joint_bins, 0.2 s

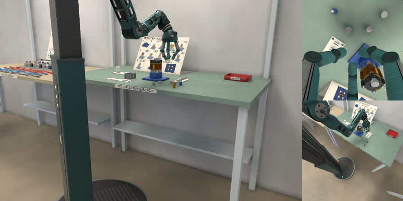R joints -30 25 89 -41 -102 -111, 499 158 1008, 1 1 -100, -62 79 0, 28, tips 0 -22 151, 19 11 151, -19 11 151. Torso joints 826. Base. Camera -300 -1185 1166, 43 86 -26, 89 -45 0

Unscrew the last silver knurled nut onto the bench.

109 143 114 123 110 147 40 128 128 129 128 128 128 128 128 128 128 128 128 128
